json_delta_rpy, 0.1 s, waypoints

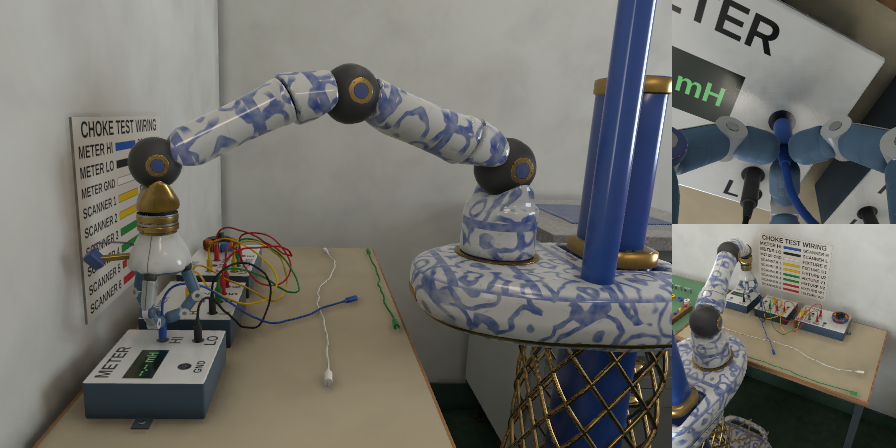R 648 198 882, 1 -2 -100, -7 -100 2, 7, tips 0 -12 132, 10 6 132, -9 6 131. Base. Camera 410 951 1210, -4 -98 -21, -100 3 3

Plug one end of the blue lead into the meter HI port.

{"arm": {"position": {"x": -0.1, "y": 0.1, "z": -15.4}, "rotation": {"roll": 0.0, "pitch": 0.2, "yaw": 0.0}, "grip": 0.00, "thumb": {"thumb_x": 0.0, "thumb_y": 4.0, "thumb_z": -2.0}, "index": {"index_x": -4.9, "index_y": -2.9, "index_z": -3.3}, "middle": {"middle_x": 5.0, "middle_y": -3.9, "middle_z": -3.3}}}
